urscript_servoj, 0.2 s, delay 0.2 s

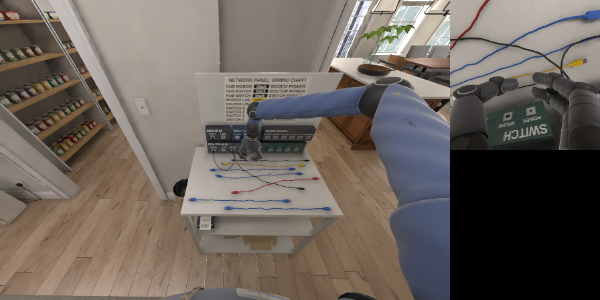R joints 95 30 -114 93 -67 -2 85, 832 -159 107, 9 -2 -100, 38 93 2, 22, tips 0 -23 159, 15 22 160, -15 22 160. Torso joints 849. Base. Head 0 42. Camera 142 -6 811, 74 0 -67, 0 -100 0
servoj([1.6556, 0.5178, -1.9843, 1.6229, -1.1687, -0.0424, 1.4856])
rq_move(217)
set_thumb([0.000, -0.023, 0.159])
set_index([0.015, 0.022, 0.160])
set_middle([-0.015, 0.022, 0.160])
set_torso([0.849])
set_base([0.000, 0.000, 0.0000])
set_head([0.0002, 0.7342])

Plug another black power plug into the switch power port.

servoj([1.6405, 0.6443, -1.9783, 1.7094, -1.2042, -0.0829, 1.7326])
rq_move(216)
set_torso([0.854])
set_base([0.000, 0.000, -0.0004])
set_head([0.0021, 0.7326])
